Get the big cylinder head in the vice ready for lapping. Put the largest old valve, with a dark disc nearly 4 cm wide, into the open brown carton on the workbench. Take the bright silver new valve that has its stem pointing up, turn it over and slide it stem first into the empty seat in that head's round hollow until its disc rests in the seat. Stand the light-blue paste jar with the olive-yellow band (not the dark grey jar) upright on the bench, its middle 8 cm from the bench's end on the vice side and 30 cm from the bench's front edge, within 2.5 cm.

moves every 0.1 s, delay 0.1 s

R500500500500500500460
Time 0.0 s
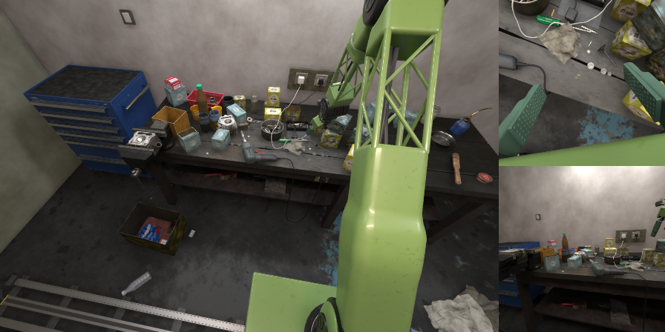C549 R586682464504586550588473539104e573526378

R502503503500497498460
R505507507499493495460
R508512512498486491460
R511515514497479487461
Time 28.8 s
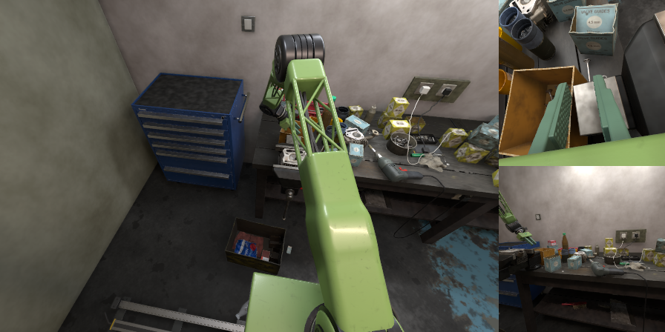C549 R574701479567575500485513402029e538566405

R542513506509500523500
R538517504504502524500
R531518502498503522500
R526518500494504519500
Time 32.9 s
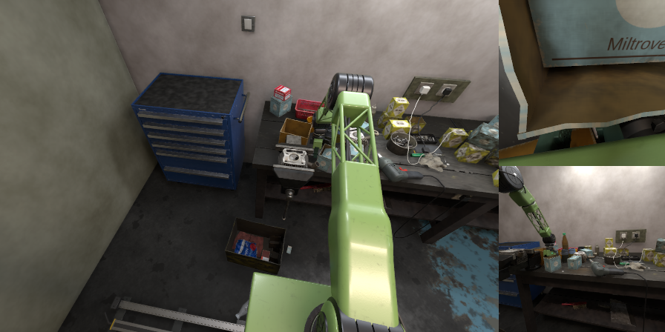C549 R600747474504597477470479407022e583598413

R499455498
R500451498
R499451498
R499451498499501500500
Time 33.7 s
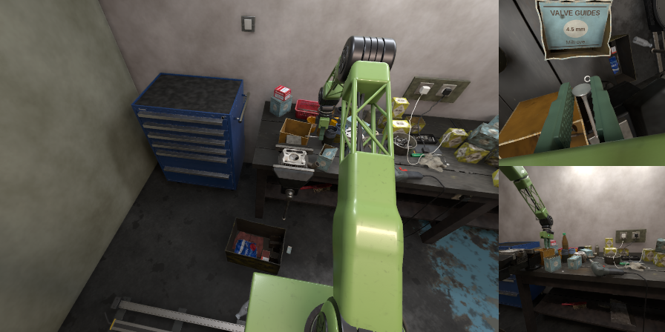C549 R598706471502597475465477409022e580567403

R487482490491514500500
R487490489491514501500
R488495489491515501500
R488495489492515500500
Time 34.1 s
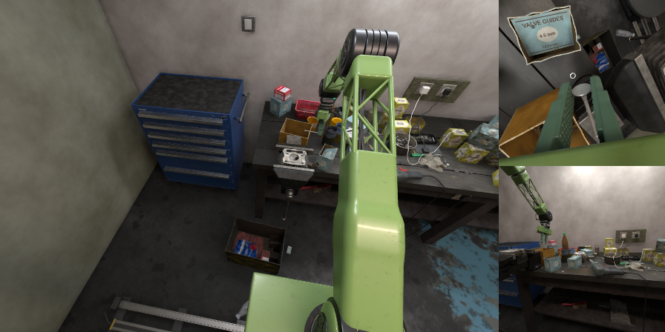C549 R593699466494593463447466422022e580567403

R487494489492515500500
R487493489492515501500
R487494490492515501500
R487494490491515501500
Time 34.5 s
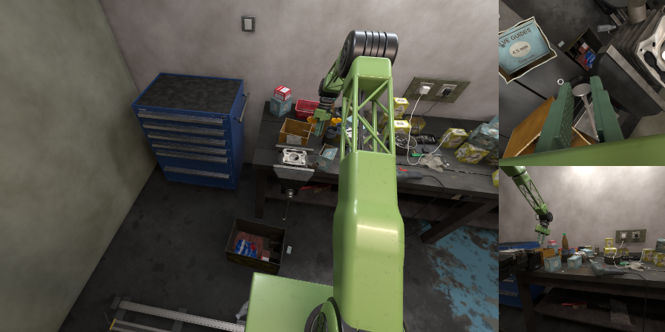C549 R587696462485588455431458441022e580567403

R487494490491514501500
R487494490492514500500
R487493489492515500500
R487493490492515501500
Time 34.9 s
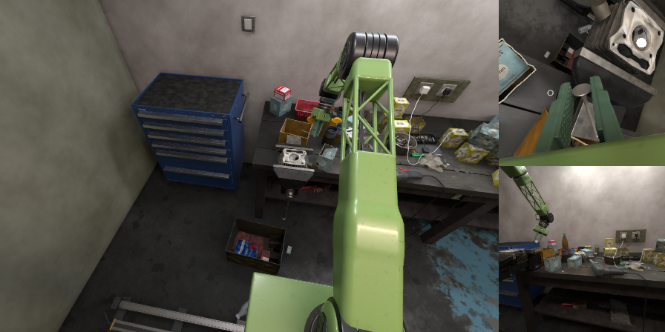C550 R582694458475582449421452461022e580568403

R487494491492515501500
R487494490492515500500
R486493490492514500500
R487494491492514501500
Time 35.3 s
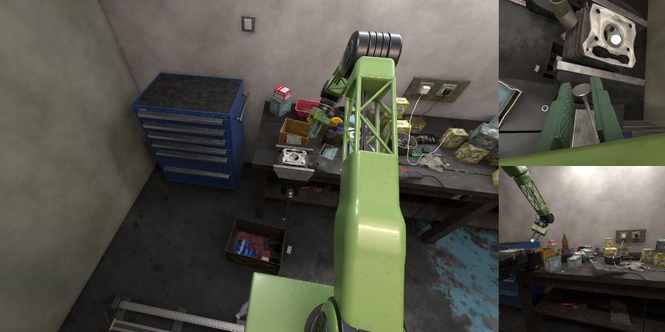C549 R575691453461575447415448489022e582566402

R487495491491515501500
R487494490491515501500
R487493490492515501500
R487494491492515500500
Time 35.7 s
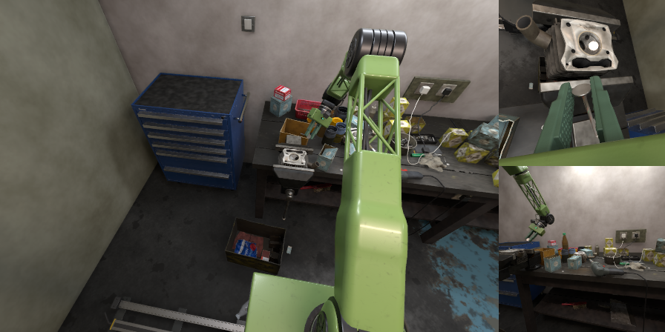C549 R569688449448568448416448515022e584564401

R487494491492515500500
R487493491492515501500
R488493492493514501500
R490495493494512500500
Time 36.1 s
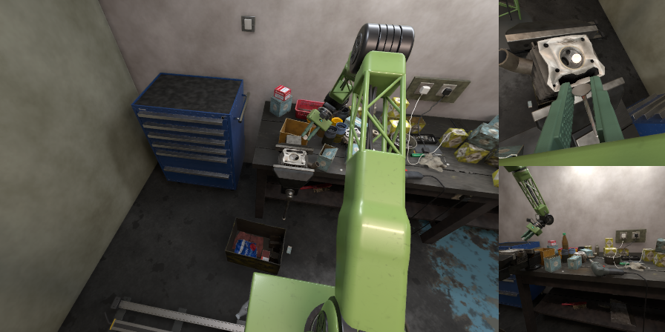C549 R563685445436561453423451540022e586561398

R492497494495509500500
R495497496496506500500
R497498499
hold
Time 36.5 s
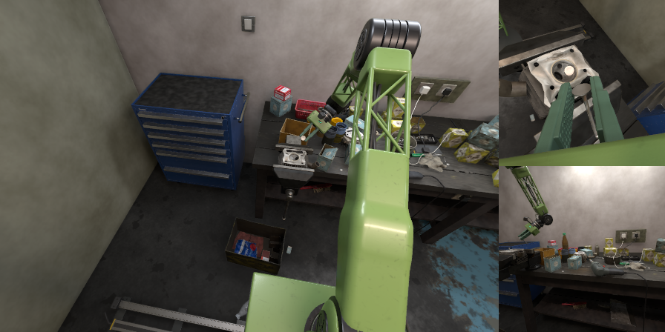C549 R560684442431558457428454553022e586559397

hold
hold
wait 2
R497499499498504500500
R494498497496509500500
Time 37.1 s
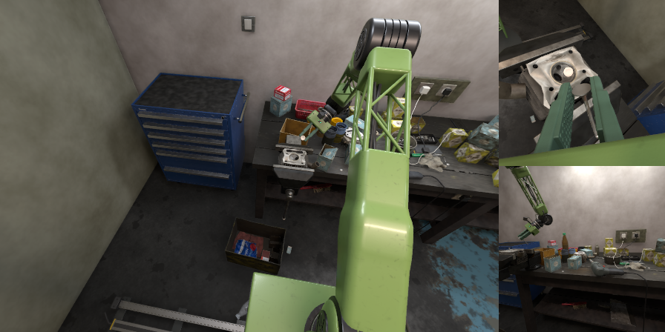C549 R560684442431558457428454553022e586559397

R491497495493513501500
R489497495491516501500
R487497495490518500500
R487496494490518500500
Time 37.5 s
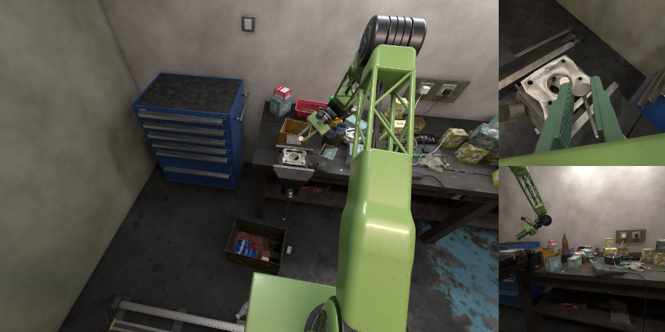C550 R556683440422553466442461572022e588555395

R487496493491518501500
R487496494491519501500
R487496495490519500500
R487496495490518500500
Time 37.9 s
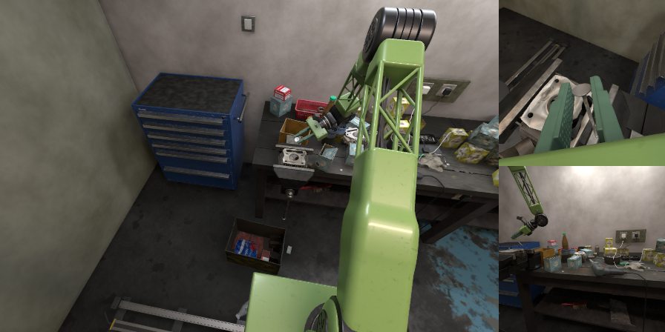C550 R550681438415549480463471588022e589551393

R488497494490518500500
R488496494490518500500
R488496494490518501500
R488498495490518501500
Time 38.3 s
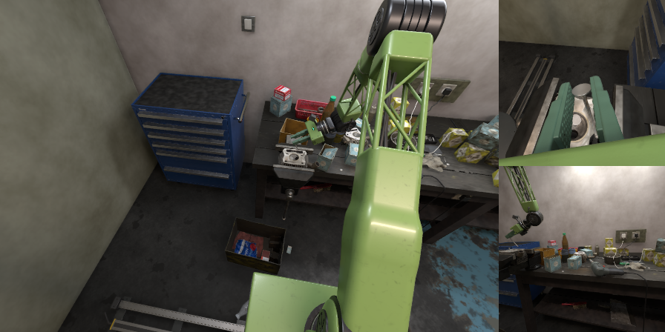C549 R545680436412547497490486598022e588545390

R491501495491517500500
R494504495492514500500
R500508497495508500500
R504511499
